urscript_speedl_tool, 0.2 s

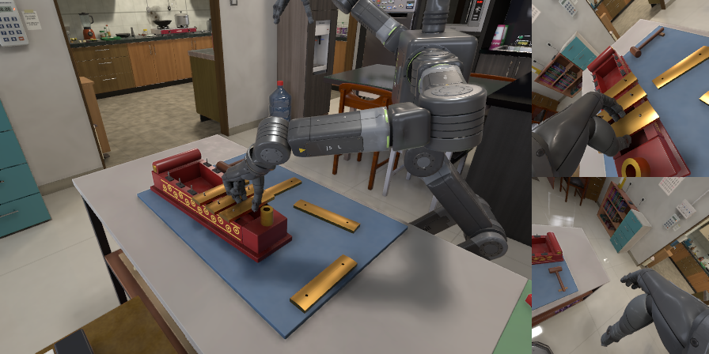R 91 55 1172, 0 100 0, -96 0 27, 96, tips 15 -12 123, 21 106 124, 4 106 125, -13 107 122, -28 104 102. L -48 426 640, 0 100 0, 68 0 -73, 33, tips 14 -22 124, 23 -70 125, 6 -71 125, -10 -43 56, -22 -42 51. Base. Camera 532, -1 49 87, 100 1 0

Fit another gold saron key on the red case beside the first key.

speedl(in_tool([0.000, 0.000, 0.000, 0.00, 0.00, 0.00]), a=5) # right
rq_move(0) # right
set_thumb([0.000, 0.000, 0.000]) # right
set_index([0.000, 0.000, 0.000]) # right
set_middle([0.000, 0.000, 0.000]) # right
set_ring([0.000, 0.000, 0.000]) # right
set_little([0.000, 0.000, 0.000]) # right
speedl(in_tool([0.002, 0.001, 0.013, 0.00, 0.00, 0.00]), a=5) # left
rq_move(208) # left
set_thumb([0.000, 0.000, 0.000]) # left
set_index([0.000, 0.000, 0.000]) # left
set_middle([0.000, 0.000, 0.000]) # left
set_ring([0.000, 0.000, 0.000]) # left
set_little([0.000, 0.000, 0.000]) # left
set_base([0.000, 0.000, 0.00])
